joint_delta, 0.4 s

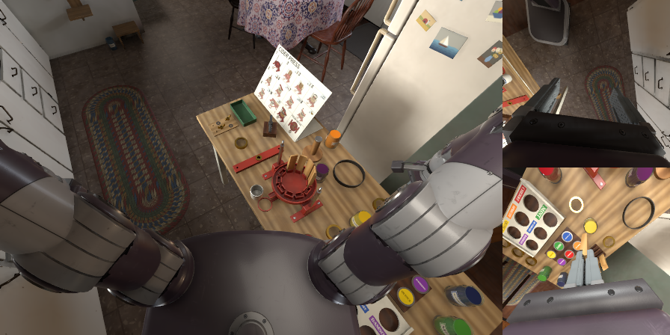R joints 52 14 23 112 -2 31 45, 263 -451 346, -1 -1 -100, 100 -10 -1, 7. L joints 58 6 19 123 -1 31 -59, 211 436 372, 0 1 -100, 1 100 1, 94. Torso joints 900. Base. Camera 8 0 959, 50 0 -87, -1 -100 0

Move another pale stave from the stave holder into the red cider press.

R280443490539512531448493 L500501500499501501498500 B500500500
